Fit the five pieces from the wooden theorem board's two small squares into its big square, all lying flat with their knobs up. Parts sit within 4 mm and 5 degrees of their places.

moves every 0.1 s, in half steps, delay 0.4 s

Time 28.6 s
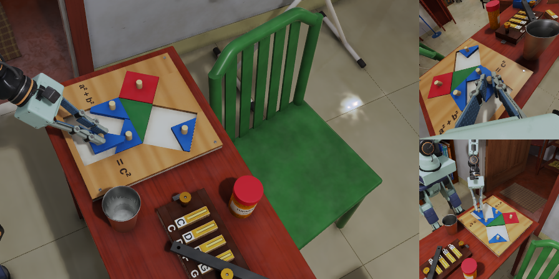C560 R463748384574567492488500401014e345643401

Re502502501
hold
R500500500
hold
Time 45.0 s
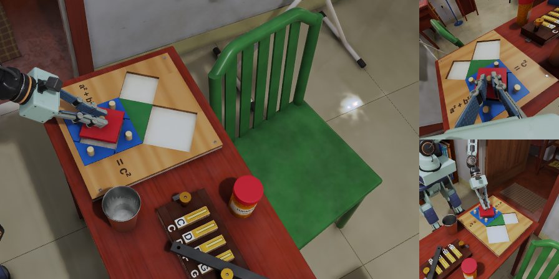C560 R464749398573567512516500401014e348644402

hold
hold
hold
hold
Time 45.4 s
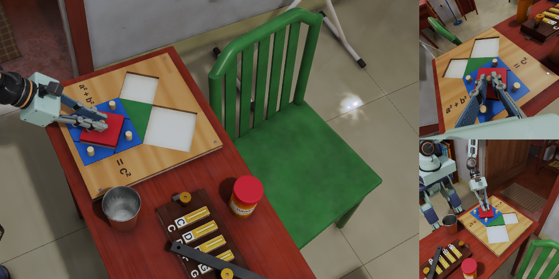C560 R465751398573567512516500401014e349646403

R497502501
R496504500502500501500
R496506500
R498508499
R500512500
R500514500
R500510500
hold
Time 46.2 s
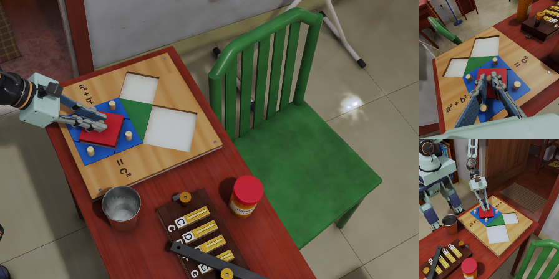C560 R464752398573567512516501401014e348647403

R500502500
hold
hold
hold
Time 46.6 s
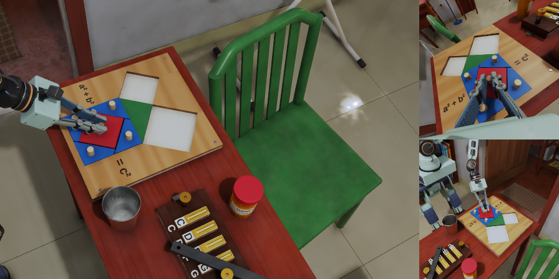C560 R464755398573567512516501401014e348649405

R500498500500500500516
hold
R500500500
hold
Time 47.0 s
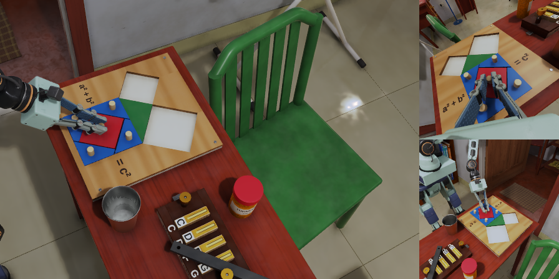C560 R464755398573567512516501401014e348649405

R498496499
R492486499
R482468497
R472448495
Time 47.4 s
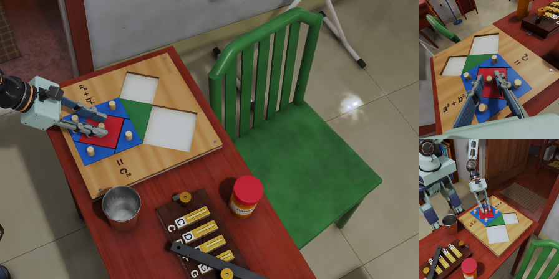C560 R464755398573567512516501401031e348649405

R464430494500500500530
R463416491
R466418493500500500540
R472430495500500500540
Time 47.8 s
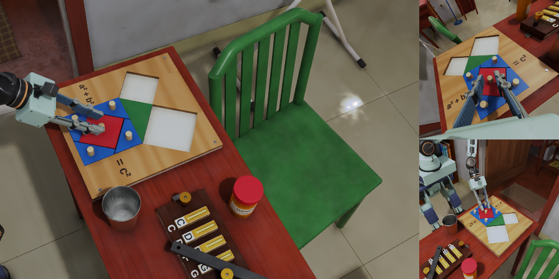C560 R460748397573567512516501401031e344642399

R481450494498500499540
R490468498498500499540
R494482500500500500535
R497492501
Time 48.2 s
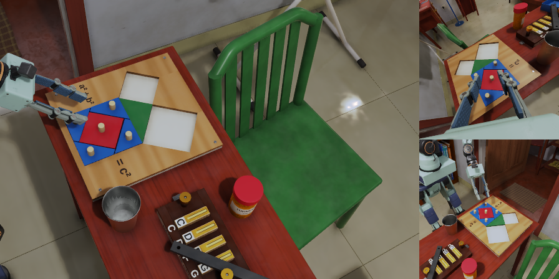C560 R453731396573568513516501401062e337625382

hold
R500498500
hold
R500500500
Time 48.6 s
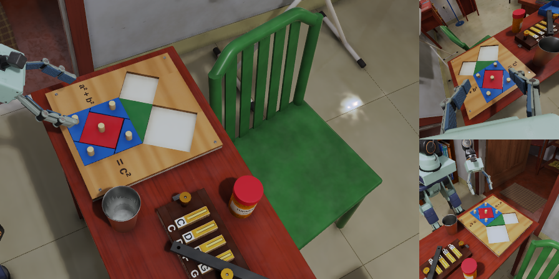C560 R451726395573568513516501401111e335621376

hold
hold
hold
hold
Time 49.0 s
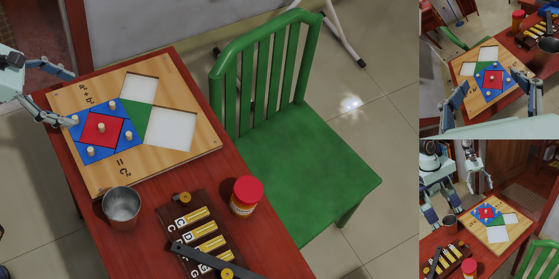C560 R451726395573568512516501401111e335621376

hold
hold
hold
hold
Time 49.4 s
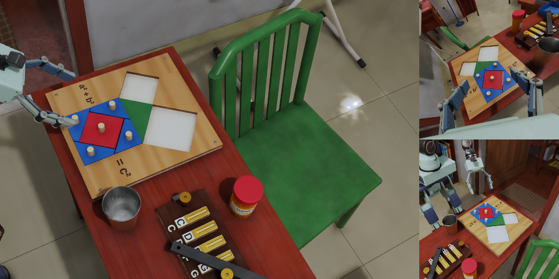C560 R451726395573568512516501401111e335621376

hold
hold
hold
hold
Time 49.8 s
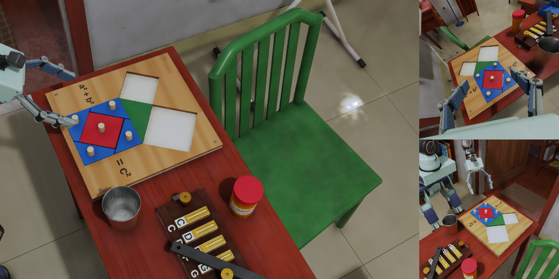C560 R451726395573568512516501401111e335621376

done
